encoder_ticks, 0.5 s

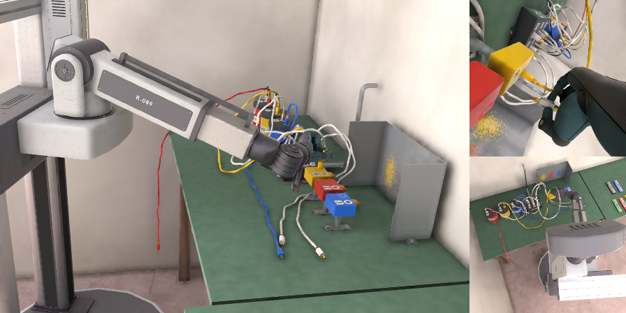R joints 6 71 114 91 -71 165, 727 139 961, 87 48 -10, -49 87 0, 0, tips 16 37 103, 19 58 104, 7 33 71, -8 29 65, -17 31 57. Torso joints 693. Base. Camera 610 -1323 1518, -10 92 -38, 99 13 5
2111,2853,114,3088,1238,3924,0,16,37,103,19,58,104,7,33,71,-8,29,65,-17,31,57,693,0,0,2048

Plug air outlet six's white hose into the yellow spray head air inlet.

2111,2853,115,3088,1239,3924,0,21,59,88,25,36,86,7,33,71,-8,29,64,-16,31,57,693,0,0,2048
